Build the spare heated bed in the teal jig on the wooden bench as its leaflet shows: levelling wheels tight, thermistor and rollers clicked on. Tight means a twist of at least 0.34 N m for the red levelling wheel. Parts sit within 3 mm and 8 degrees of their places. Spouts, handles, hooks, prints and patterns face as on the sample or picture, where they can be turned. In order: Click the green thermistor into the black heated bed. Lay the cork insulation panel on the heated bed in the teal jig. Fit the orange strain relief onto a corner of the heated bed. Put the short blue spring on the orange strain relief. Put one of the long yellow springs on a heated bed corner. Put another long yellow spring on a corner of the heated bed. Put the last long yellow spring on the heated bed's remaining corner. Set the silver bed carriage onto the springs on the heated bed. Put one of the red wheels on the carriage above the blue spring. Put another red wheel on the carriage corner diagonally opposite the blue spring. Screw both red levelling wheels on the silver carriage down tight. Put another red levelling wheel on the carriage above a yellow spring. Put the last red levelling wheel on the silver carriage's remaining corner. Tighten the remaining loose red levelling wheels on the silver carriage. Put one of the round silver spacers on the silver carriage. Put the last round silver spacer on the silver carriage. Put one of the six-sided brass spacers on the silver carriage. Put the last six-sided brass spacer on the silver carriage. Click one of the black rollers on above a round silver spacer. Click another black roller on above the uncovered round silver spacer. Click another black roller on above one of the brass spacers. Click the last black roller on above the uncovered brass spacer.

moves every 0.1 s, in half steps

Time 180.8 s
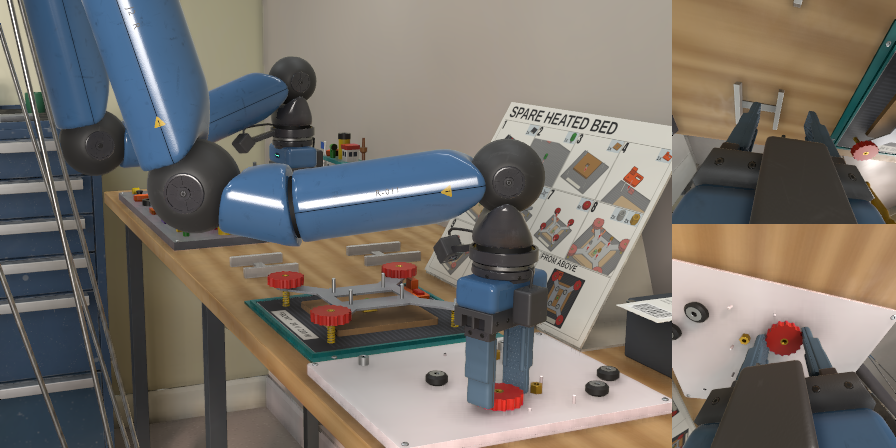C512 R543598505499600500429500430050e464543512 L482585651500600499537500407064e412545620

R499454503 L500500453502510499500
R500442511500498500500 L500500432502514499500
R501450532500492500500 L499500413500520500500
R501468553500486500500 L500502402500522500500
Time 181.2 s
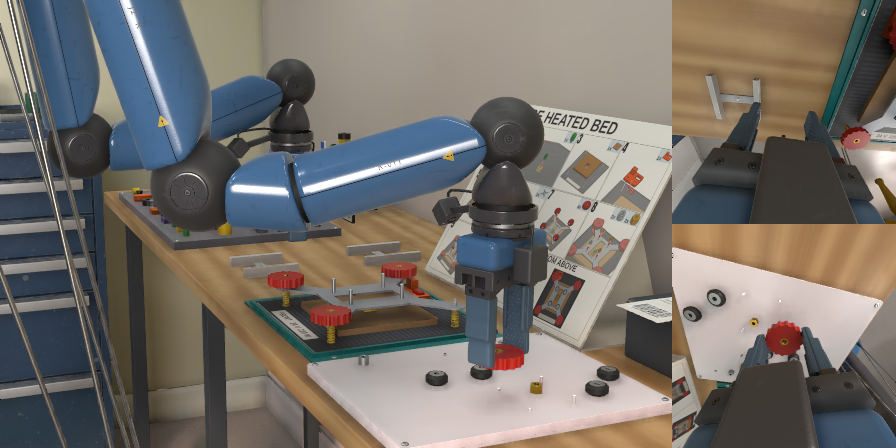C512 R543587508500600500431500428050e465543513 L482585637500600501527501404064e408546617

R503484578500482500500 L500502397499522498500
R504496597500478500500 L501502399497522499500
R504500603500476500500 L501502406498522501500
R502500604502476499500 L499502413498520501500
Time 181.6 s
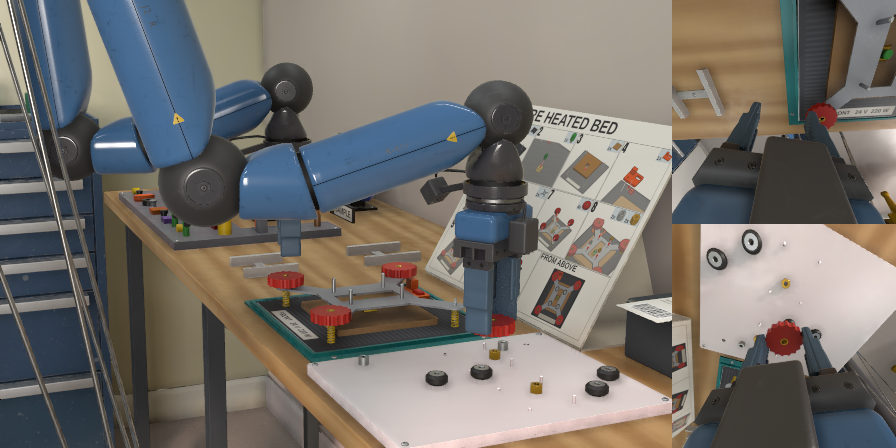C512 R544585528500600499443499418050e467543518 L483585615500600501510501400064e405546614

R502500604502474499500 L498502426498516501500
R504500601502474499500 L500500442500512500500
R504498601502476499500 L501500461500510500500
R502500604500476500500 L501500478
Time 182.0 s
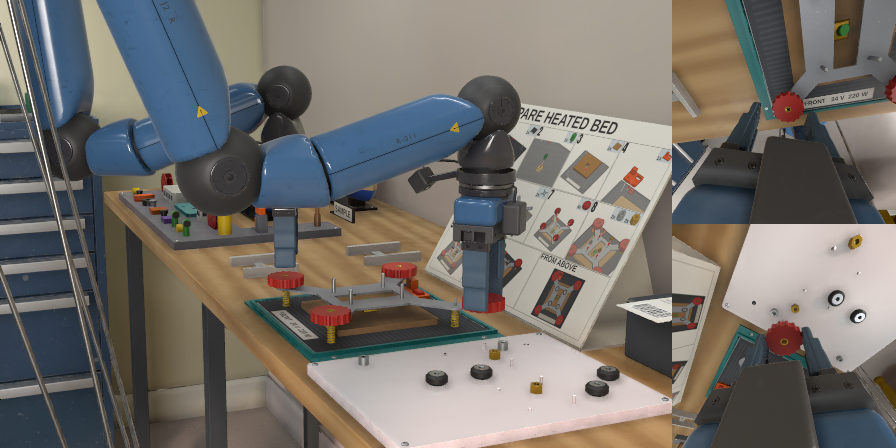C512 R545585551500600500460500408050e470541525 L482585601500600501499501400064e406546613

R502500597500478500500 L501500491497502499500
R502498587502480499500
R502498570502484499500
R501500553500488500500
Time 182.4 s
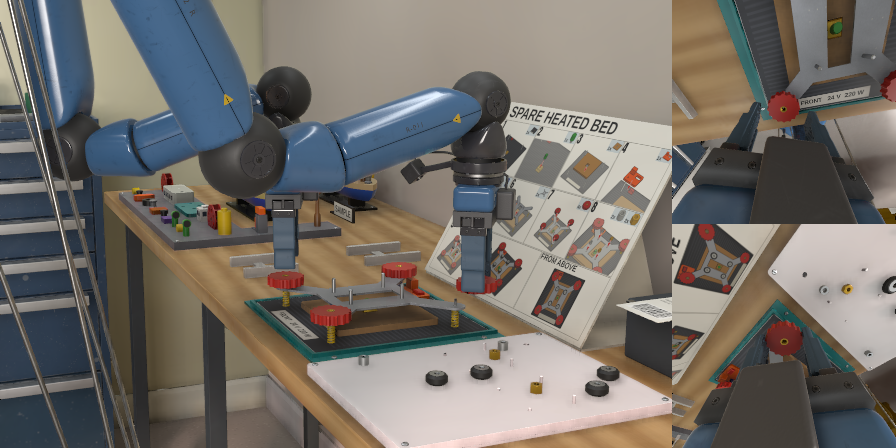C512 R545585570501600499475500403050e475538533 L483586600500600500499500400064e406546613

R501506532500492500500
R501510515502496499500
hold
hold
